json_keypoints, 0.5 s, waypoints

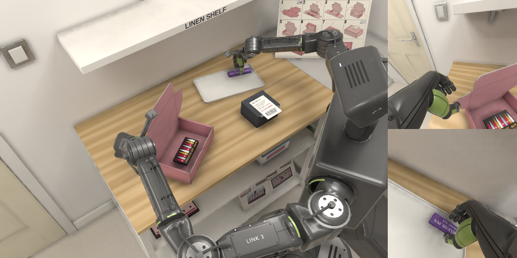R 521 -537 817, -1 -1 -100, 64 -77 0, 35, tips 15 22 125, 21 72 126, 4 72 125, -12 73 122, -27 75 109. L 614 163 1016, 2 -50 -87, -100 -3 -1, 28, tips 15 -26 124, 21 -69 125, 4 -69 125, -13 -69 121, -27 -70 109. Base. Camera 139 643 1846, 31 -56 -77, -90 -43 -6
{"right": {"points": [522.0, -536.7, 936.6, 503.8, -516.1, 816.6, 539.0, -558.6, 816.6], "thumb": [15.3, 21.9, 124.6], "index": [21.3, 72.0, 125.5], "middle": [4.0, 72.1, 124.8], "ring": [-12.5, 72.7, 121.9], "little": [-27.3, 75.0, 109.3]}, "left": {"points": [611.9, 223.6, 1120.1, 590.4, 162.6, 1016.2, 638.5, 164.2, 1016.4], "thumb": [15.3, -25.6, 124.2], "index": [21.0, -68.7, 125.3], "middle": [3.7, -68.6, 125.1], "ring": [-12.5, -68.9, 121.2], "little": [-27.3, -70.5, 109.2]}, "base": [0.0, 0.0, 0.000]}

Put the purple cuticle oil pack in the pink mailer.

{"right": {"points": [525.0, -535.4, 919.9, 506.8, -514.5, 799.9, 541.7, -557.4, 799.9], "thumb": [15.4, 21.7, 124.6], "index": [20.8, 72.0, 125.6], "middle": [4.0, 71.3, 124.6], "ring": [-12.5, 72.6, 121.9], "little": [-27.3, 74.8, 109.3]}, "left": {"points": [611.7, 223.6, 1120.1, 590.5, 162.6, 1016.2, 638.1, 164.1, 1016.5], "thumb": [15.5, -25.9, 124.2], "middle": [3.7, -68.4, 125.0], "little": [-27.7, -70.8, 109.2]}, "base": [-0.1, -0.1, 0.000]}
